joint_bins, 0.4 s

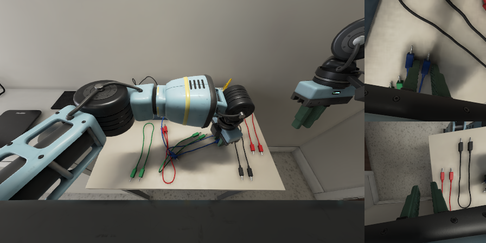R joints 149 62 -117 109 -67 99 -141, 415 -350 958, -29 -3 -96, -9 100 0, 22. L joints 111 -11 -95 75 -97 84 16, 437 -143 813, 0 -1 -100, -94 -33 0, 22. Torso joints 371. Base. Head 0 54. Camera 200 0 1263, 59 0 -81, 0 -100 0

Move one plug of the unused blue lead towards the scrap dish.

128 128 128 128 128 128 128 50 128 128 128 128 128 128 128 0 128 128 128 128 128 128
